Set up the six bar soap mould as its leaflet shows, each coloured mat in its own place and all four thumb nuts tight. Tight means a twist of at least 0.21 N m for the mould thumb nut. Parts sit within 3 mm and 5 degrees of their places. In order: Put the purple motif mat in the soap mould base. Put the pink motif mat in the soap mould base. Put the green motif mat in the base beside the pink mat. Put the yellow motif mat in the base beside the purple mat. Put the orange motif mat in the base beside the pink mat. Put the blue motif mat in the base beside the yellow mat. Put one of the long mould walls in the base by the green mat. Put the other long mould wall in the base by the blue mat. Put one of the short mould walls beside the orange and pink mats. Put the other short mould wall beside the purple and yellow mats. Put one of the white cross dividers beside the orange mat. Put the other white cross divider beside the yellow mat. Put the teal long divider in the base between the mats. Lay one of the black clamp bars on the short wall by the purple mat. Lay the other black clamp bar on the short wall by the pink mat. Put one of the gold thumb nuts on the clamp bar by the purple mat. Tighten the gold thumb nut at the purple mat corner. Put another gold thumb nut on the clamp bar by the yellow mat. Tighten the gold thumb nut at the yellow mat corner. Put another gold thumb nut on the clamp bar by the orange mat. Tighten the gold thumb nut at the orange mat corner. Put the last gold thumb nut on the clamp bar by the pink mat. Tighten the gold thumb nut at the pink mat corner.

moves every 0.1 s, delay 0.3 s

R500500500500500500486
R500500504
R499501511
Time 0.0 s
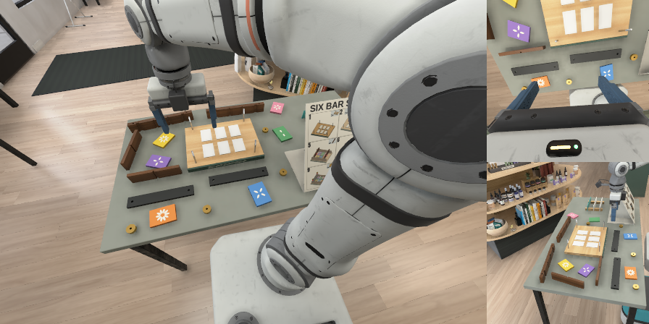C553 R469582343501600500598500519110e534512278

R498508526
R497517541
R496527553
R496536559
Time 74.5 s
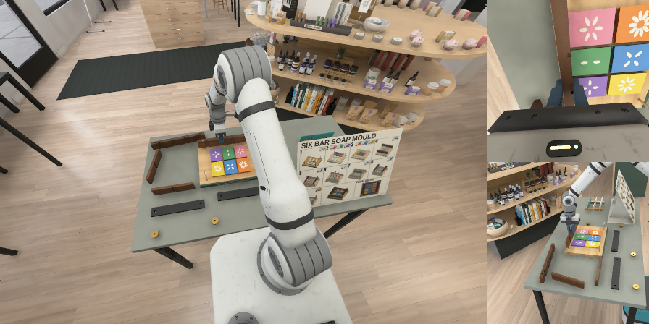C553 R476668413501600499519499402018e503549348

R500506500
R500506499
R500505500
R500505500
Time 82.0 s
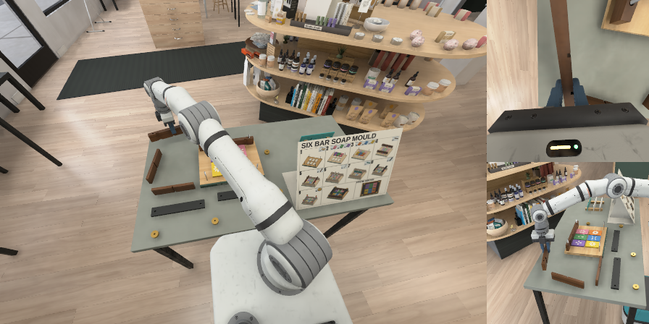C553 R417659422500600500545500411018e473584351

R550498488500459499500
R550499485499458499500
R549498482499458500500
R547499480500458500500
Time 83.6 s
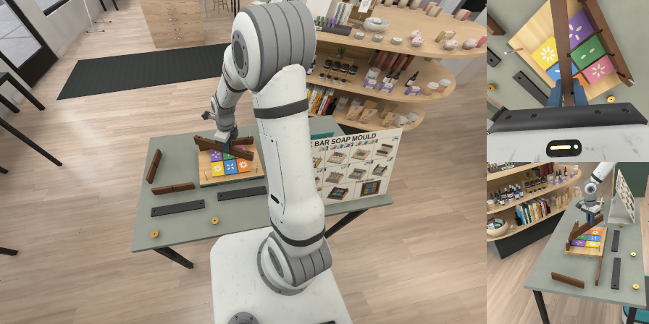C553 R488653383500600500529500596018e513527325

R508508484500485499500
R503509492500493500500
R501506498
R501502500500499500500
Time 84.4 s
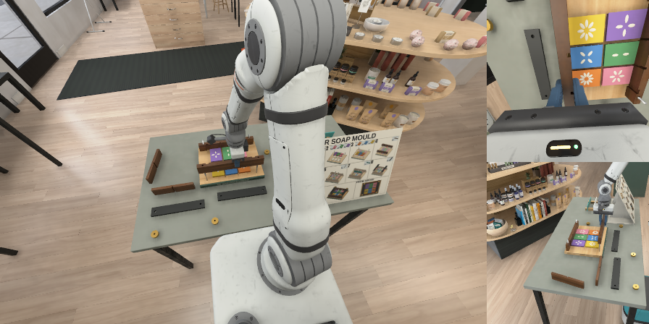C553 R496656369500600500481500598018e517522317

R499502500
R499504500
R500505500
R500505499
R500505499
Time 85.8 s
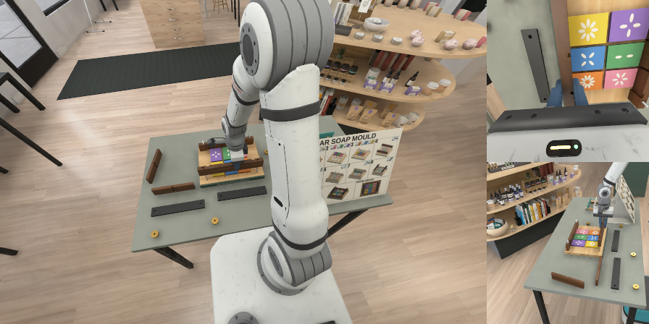C553 R496660368500600500482500598018e516524321

R500525500
R500524500
R500518500
R501512499
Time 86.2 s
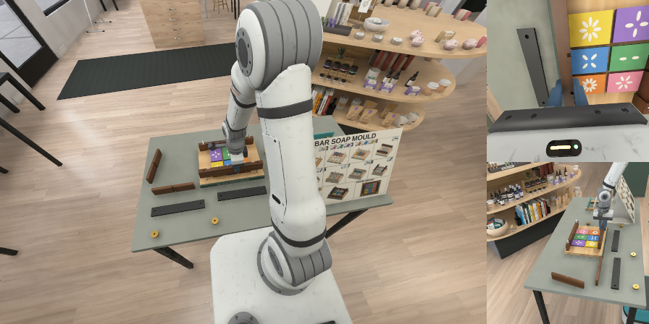C553 R496666369500600500482500598018e514527325

R500506499
hold
R500501500
hold
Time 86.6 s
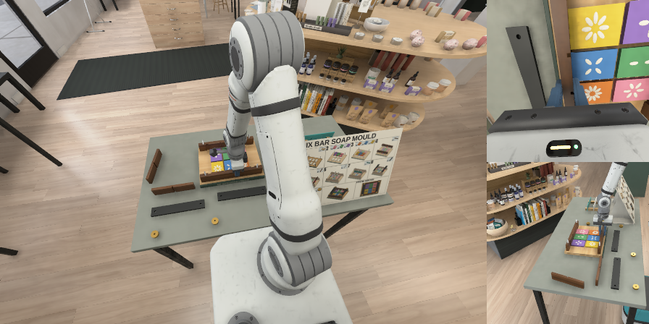C553 R496675368500600500482500598018e511532332

R500499500
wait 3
R500500500500500500514
R500500500500500500505
hold
hold
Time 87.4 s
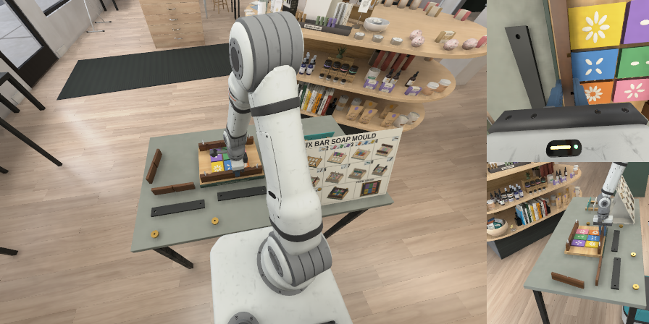C553 R496675368500600500482500598018e511532332

hold
hold
R500494500
R500486500
R499474499
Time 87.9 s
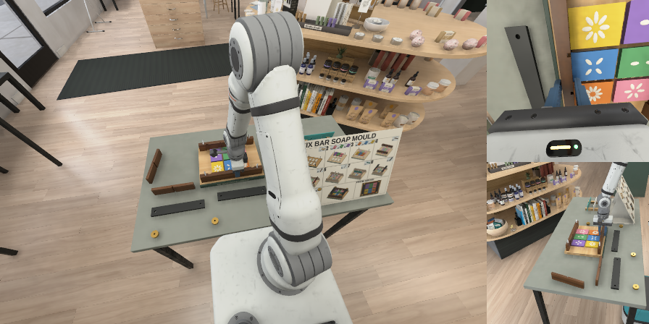C553 R496675369500600500482500598023e511532332

R497466498500500500505
R488466497
R476473494500501500500
R460485491
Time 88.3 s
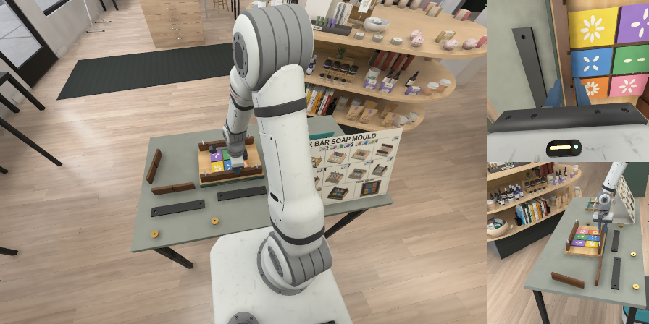C553 R496667368500600500482500598023e513529327

R449494488499502500500
R442499486499502500500
R439500485
R438500485500502501500
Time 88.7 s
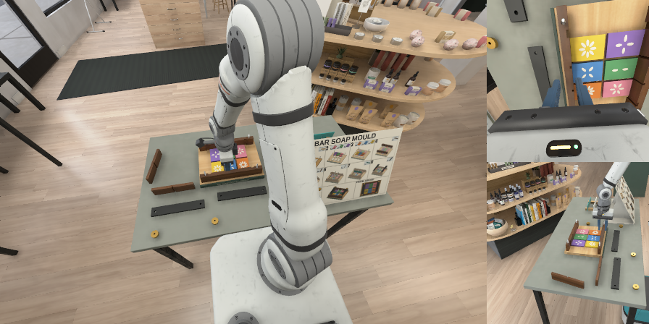C553 R484658366501600500483500598028e512524318

R438501485500502501500
R439503486500502501500
R441507486500502500500
R451515488
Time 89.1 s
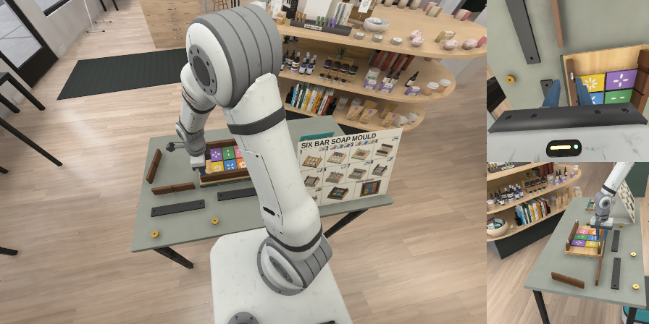C553 R459658359501600500486500599028e500527316

R462522491500501501500
R478521496
R490515498
R498507500
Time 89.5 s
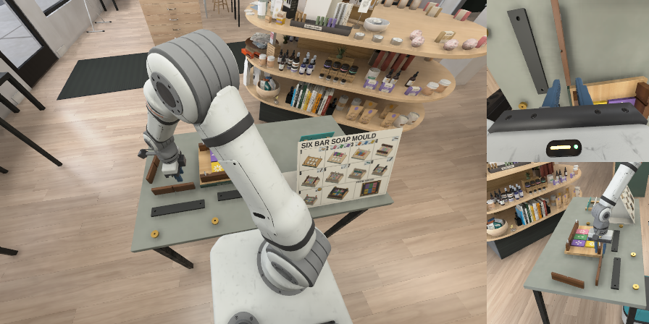C553 R439661354502600500488500599028e487533315

R500502500
R500500500
hold
R500501500
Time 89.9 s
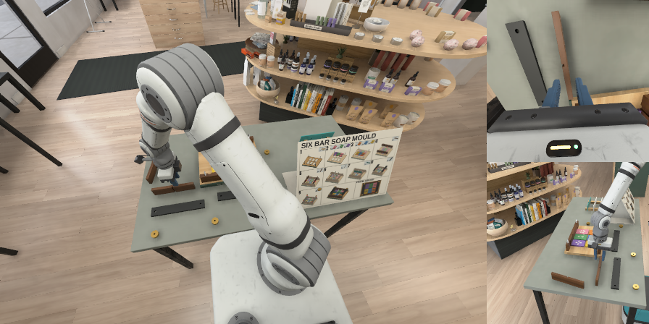C553 R433667353501600500488500599028e481538317

R498505499500498500500
R496512498499496500500
R495522497499495500500
R497528497500495500500
R498525498
R500517499
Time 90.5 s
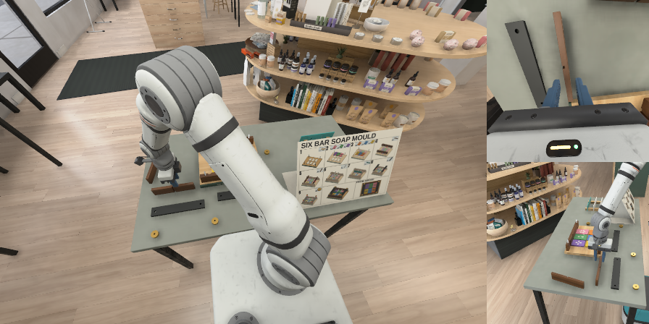C553 R432670353500600500486500599028e480539318

R500509500
hold
hold
R500499500500500500472
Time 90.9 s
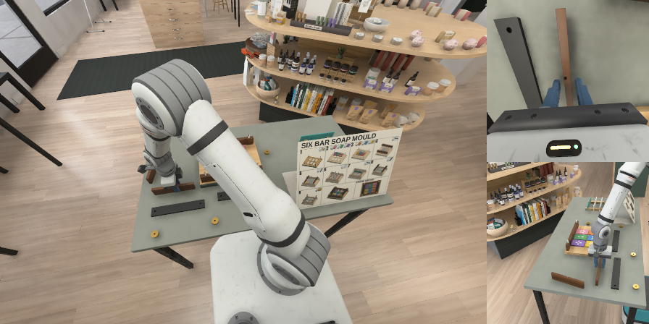C553 R431679352501600500481500598028e475545320

hold
R500500500
hold
hold
hold
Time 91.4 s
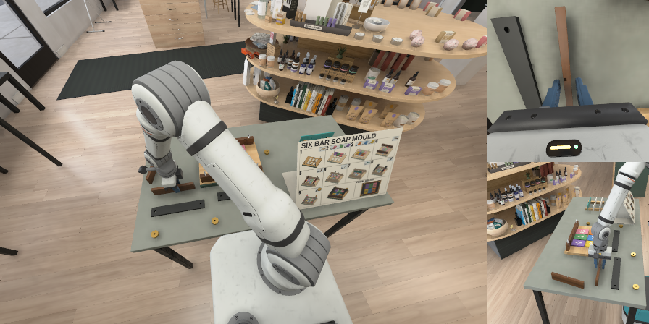C553 R431680352501600500481500598025e474545321

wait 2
R500493500
R500484500
R501472500
R502463500500501500500
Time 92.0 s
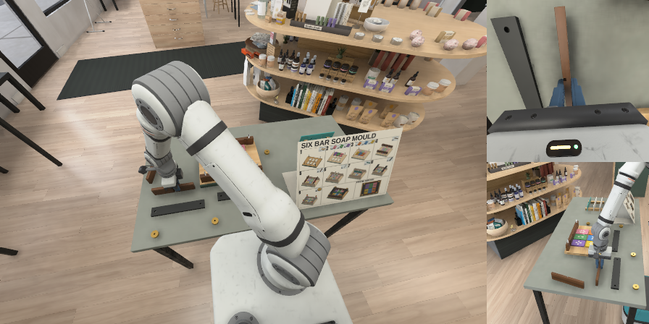C553 R431680352501600500481500598011e474545321

R510458501500505500500
R520458503500510500500
R535462507500518500500
R548468510499524500500
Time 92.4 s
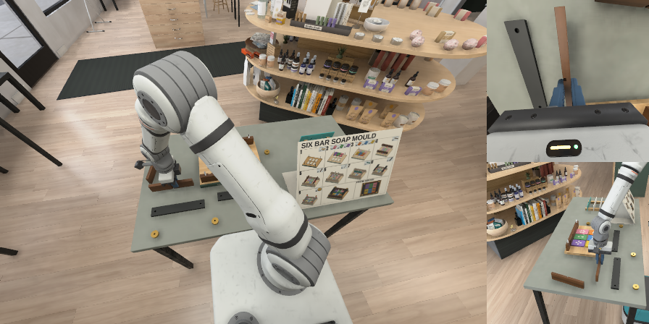C553 R432670352500600500482500598011e479539317

R557480514499529500500
R560491517500531499500
R560498520500532499500
R560500523500532499500
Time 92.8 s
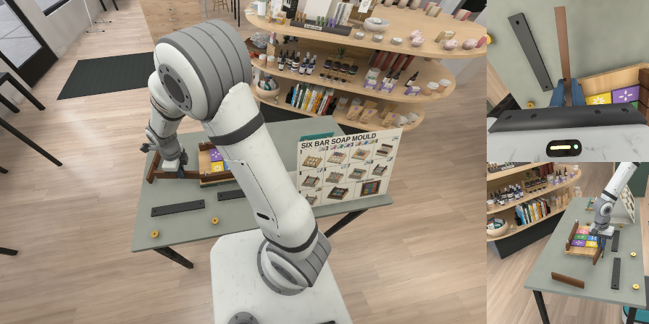C553 R445655355500600500505500600011e493528313

R559500526500533499500
R558500529500533499500
R556500532500532499500
R555501534500532499500
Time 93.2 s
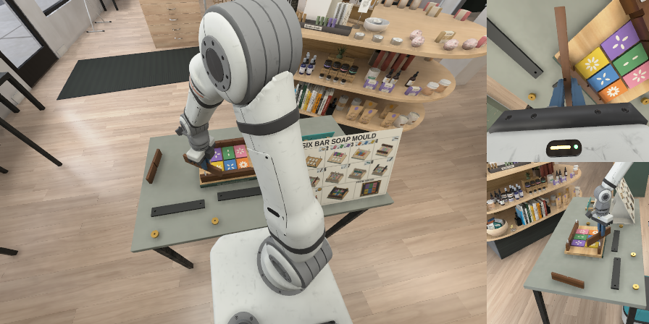C553 R469652363500600499548501588011e507524314

R553504537500532499500
R549508537501530499500
R540517533501525499500
R530523526501520500500
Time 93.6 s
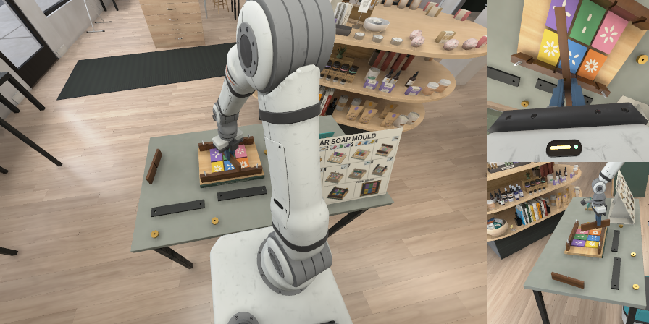C553 R492652375500600499582501557011e516524319

R518522516500512500500
R508515508500506500500
R502508502
hold
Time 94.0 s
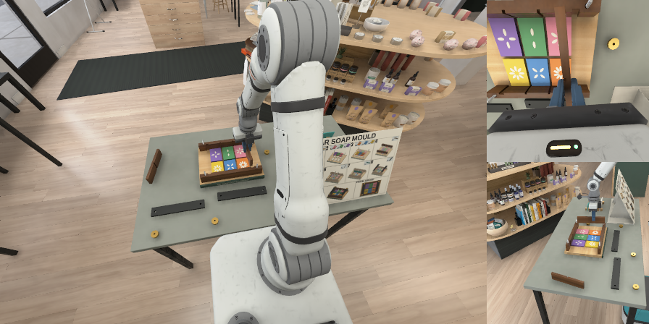C553 R508658388500600499597501523011e522528330

hold
hold
R500493500
R500486501
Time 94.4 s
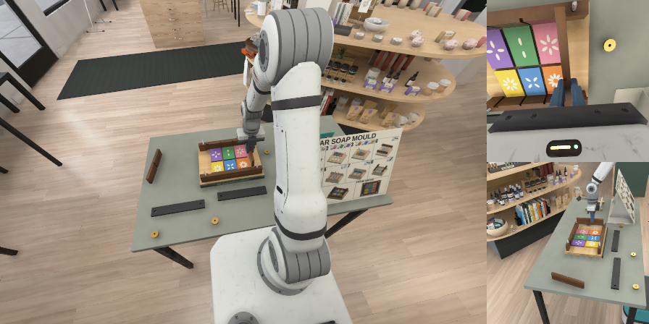C553 R510662390500600499598500518011e523531334

R503475501
R508469502
R519473504
R531483507
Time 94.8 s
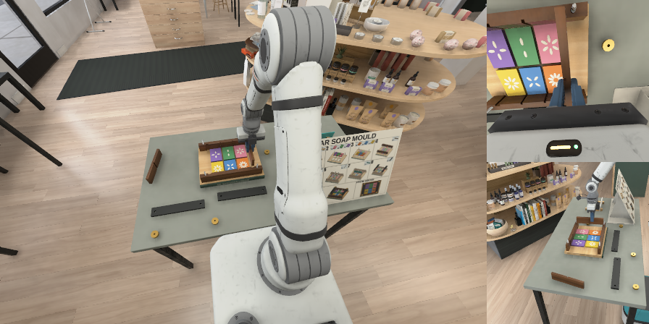C553 R510660390500600499598500518011e523530332

R544496510500500499500
R553507512
R554519512
R550528511
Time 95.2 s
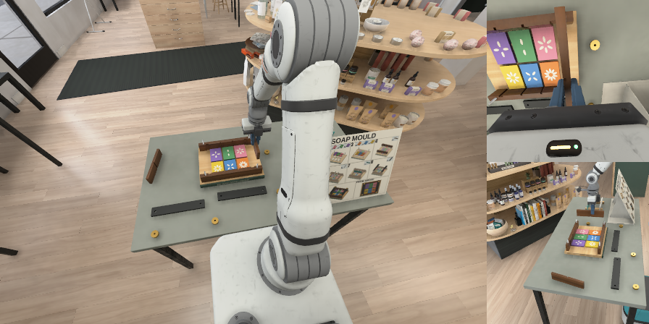C553 R518650392499600499598501518011e527526327

R538535508
R525538505
R512537503
R504533501
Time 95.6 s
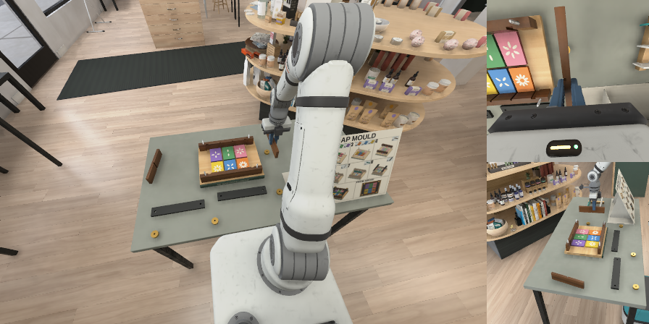C553 R539656397500600499598500518011e536530334

R500524500
R500514499
R500506499
hold
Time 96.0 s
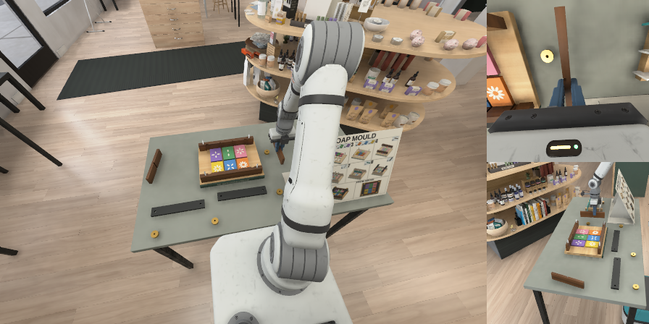C553 R545671399500600499598500518011e540538343

hold
hold
R500501500
R500503500
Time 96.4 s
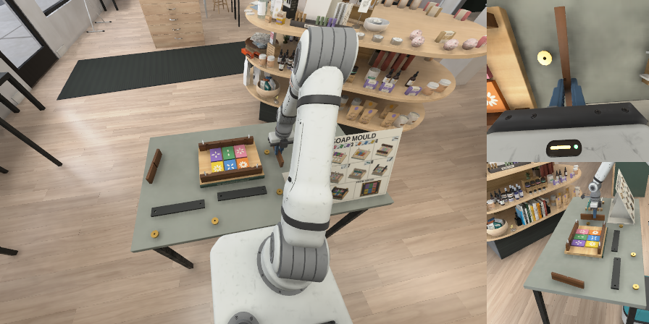C553 R545675398500600499598500518011e540540346

R500505500
R500506500
R500506500
R500506500
R500505500
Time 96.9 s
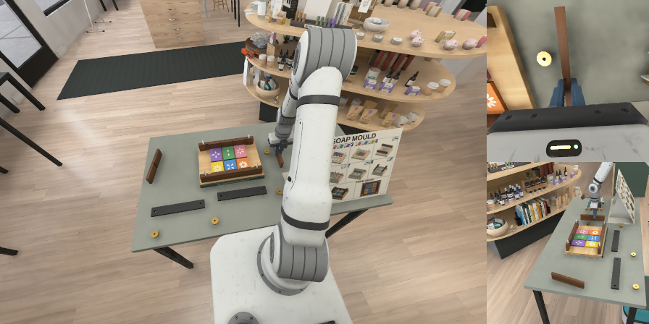C553 R545677398500600499598500518011e541541347

R500505500
R500505500
R500506500
R500506500
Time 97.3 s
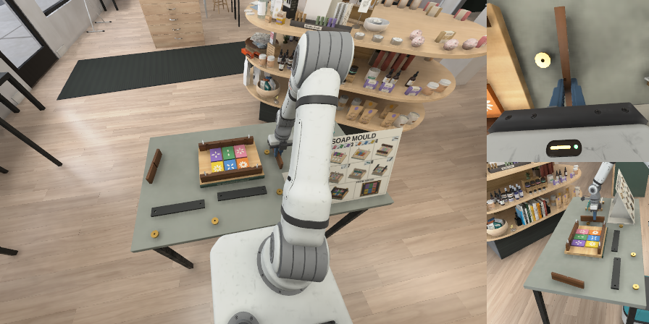C553 R545679399500600499598500518011e541542348

R500508499
R500500500
hold
hold
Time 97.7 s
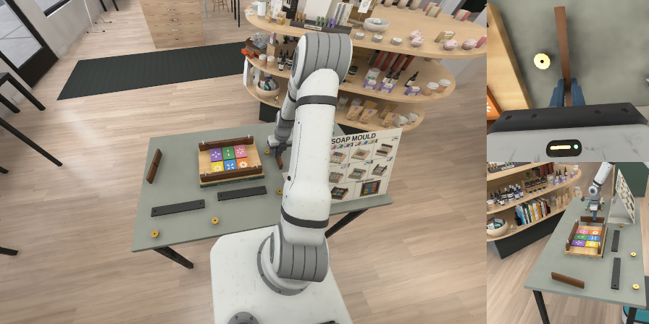C553 R545680399500600499598500518011e541543350

hold
hold
hold
R500494499
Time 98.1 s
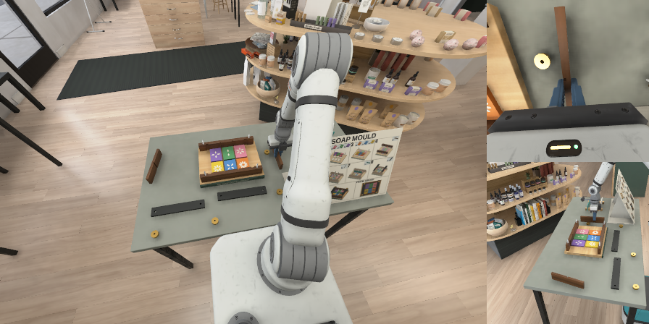C553 R545680399500600499598500518011e541543349

R500486499
R500474500
R499466500
R493461499
R485460496
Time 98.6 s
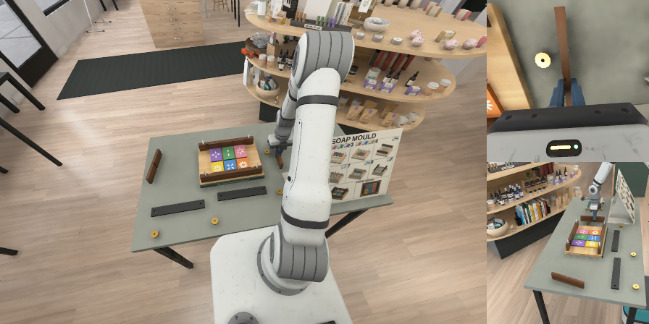C553 R545678398500600499598500518011e541541347

R472462493
R460466491
R449476489
R445487488
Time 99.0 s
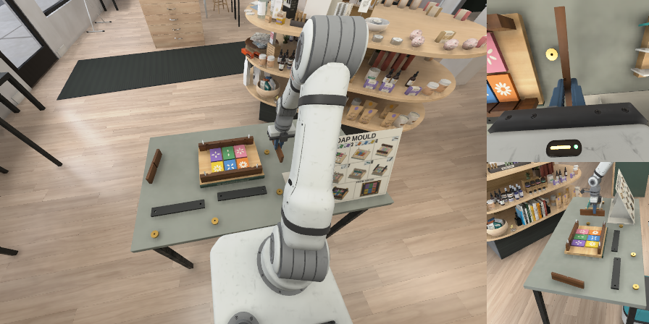C553 R543663398500600499598500518011e538533338

R449499489
R458508490
R472518493
R484523497
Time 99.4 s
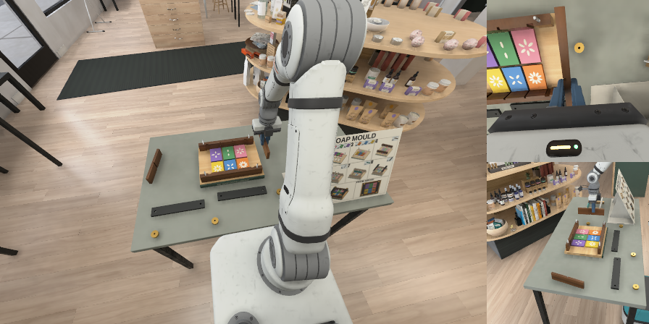C553 R524653394501600499598499518011e529527329

R494520499
R499514500
R500506500
hold
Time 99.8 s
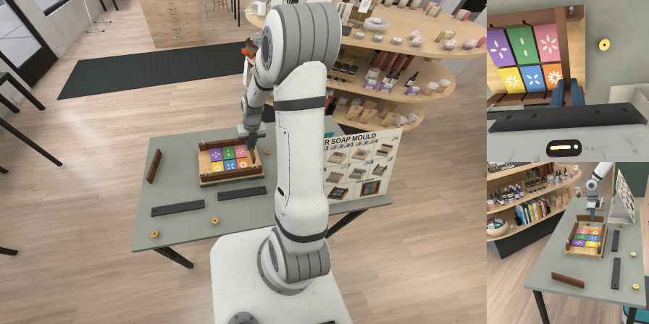C553 R511659391501600499598499518011e523529332

hold
hold
R500500500
R500501500
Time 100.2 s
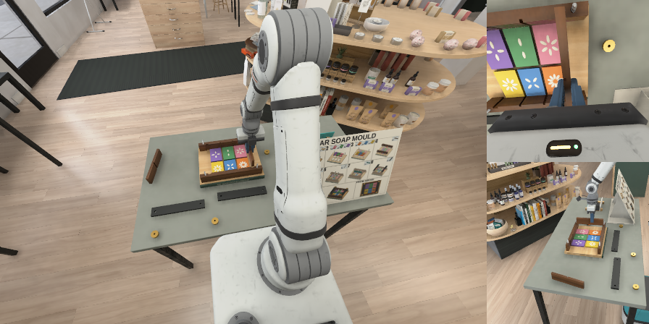C553 R510662391500600499598500518011e522531334

R500503500
R500505500
R500506500
R500506500
R500505500
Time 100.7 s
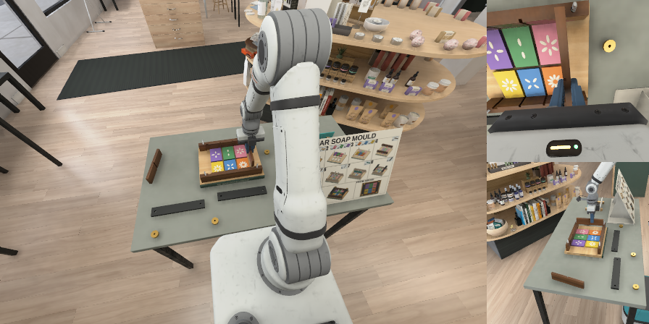C553 R510663391501600499598500518011e522531334

R500505500
R500506500
R500506499
R500506500
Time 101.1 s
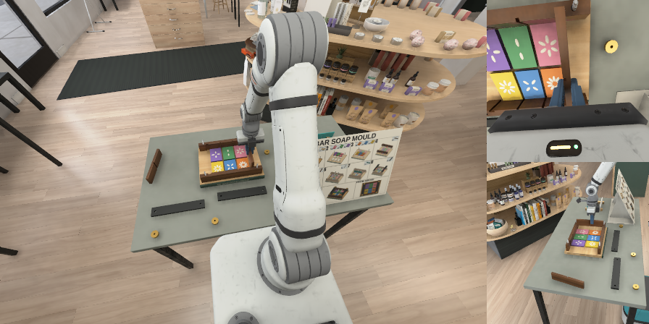C553 R510666391500600499598500518011e522532336

R500505500
R500505500
R500506499
R500506499
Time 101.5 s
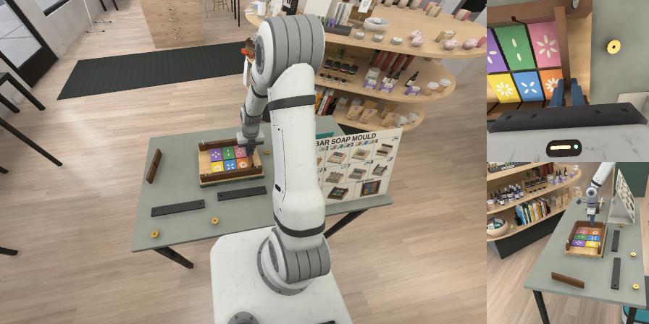C553 R510668391501600499598500518011e521534338

R500506500
R500505500
R500505500
R500505500
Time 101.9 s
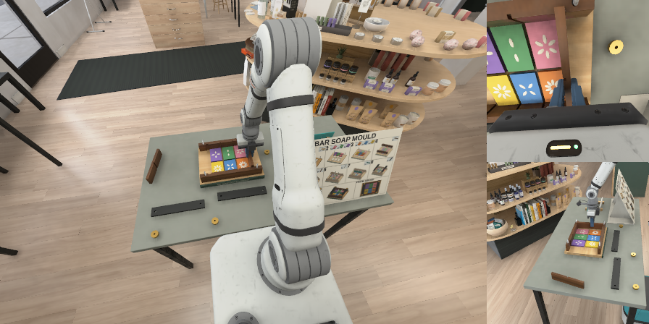C553 R510671390501600499598500518011e521535339

R500506500
R500506500
R500506500
R500504500
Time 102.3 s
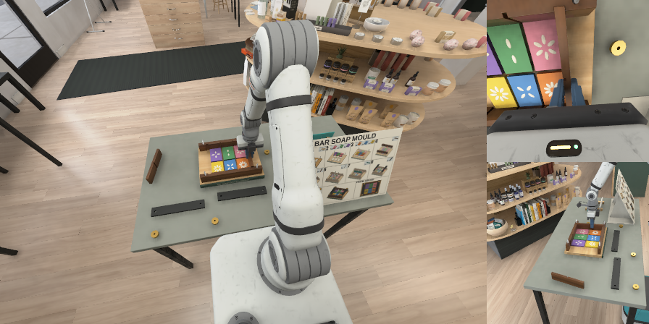C553 R510673391501600499598500518011e521536341

hold
hold
R500500500
hold
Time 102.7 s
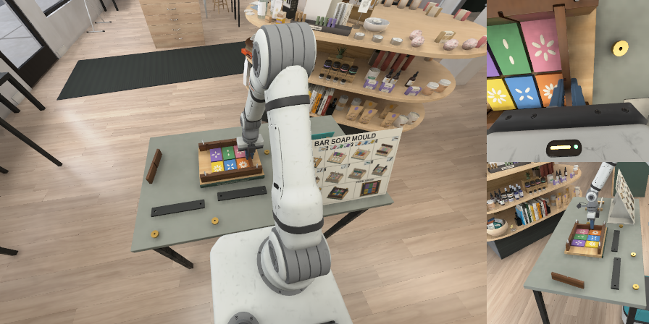C553 R510675391501600499598500518011e520538342

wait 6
R500500500500500500515
R500500500500500500505
hold
hold
hold
hold
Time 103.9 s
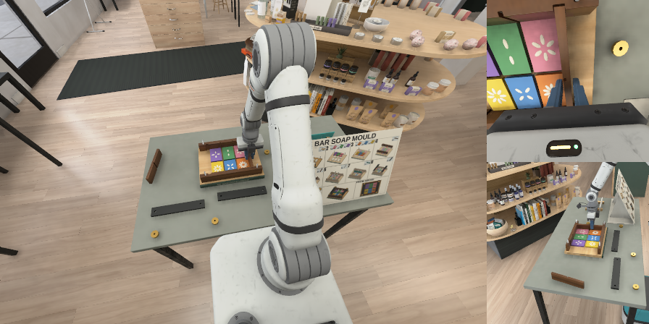C553 R510675391501600499598500518022e520538342

R500494500
R500488500
R500479499
R499475499500500500512
R491480499
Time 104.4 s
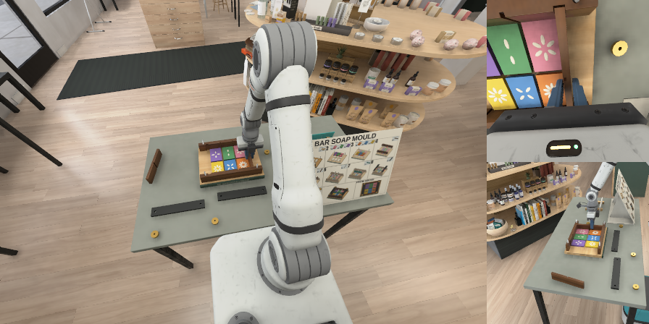C553 R510673391501600499598500518016e521537341

R481490497
R465497496
R452499494500501500500
R442500493
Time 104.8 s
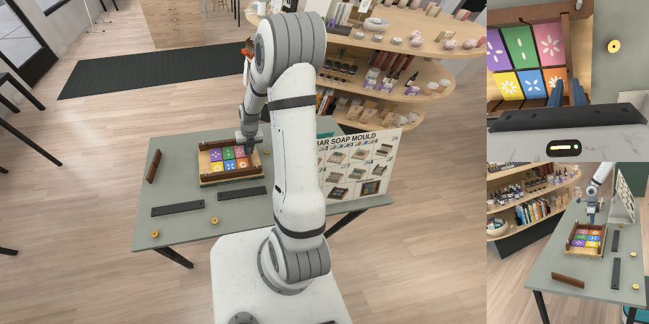C553 R508665390500600499598500518021e521533336

R438501492500501501500
R437500492500502501500
R437500492
R437500492
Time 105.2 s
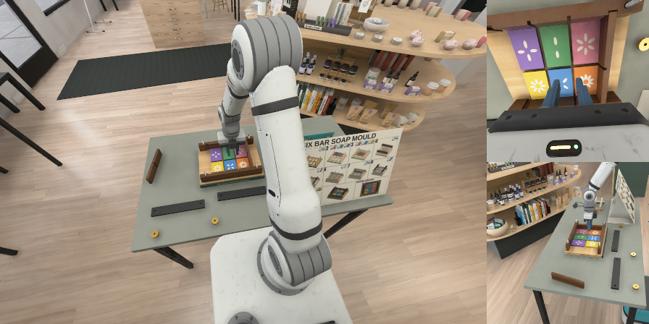C553 R488665388501600499598499517028e512533334

R437500492500501500500
R437500492
R437500492500501501500
R437500492500501501500
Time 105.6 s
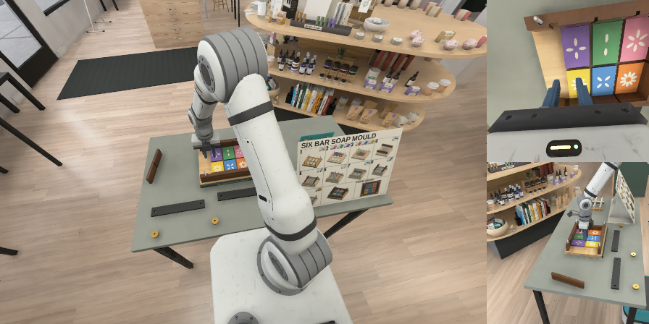C553 R462665384501600499599499516028e499537332

R437500492500502501500
R437500492
R437500492500501501500
R437500493500501501500
